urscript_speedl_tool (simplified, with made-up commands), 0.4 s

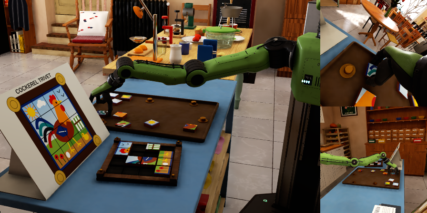R -237 582 1398, 0 100 0, -95 0 31, 55, tips 15 12 124, 24 82 125, 6 82 125, -10 40 66. Base. Camera 605, 0 37 93, 100 -1 0

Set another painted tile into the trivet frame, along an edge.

speedl(in_tool([0.000, 0.000, 0.000, 0.00, 0.00, 0.00]), a=5)
rq_move(145)
set_thumb([0.000, 0.018, 0.000])
set_index([0.000, -0.021, 0.000])
set_middle([0.000, -0.021, 0.000])
set_ring([0.000, 0.000, 0.000])
set_base([0.000, 0.000, 0.000])
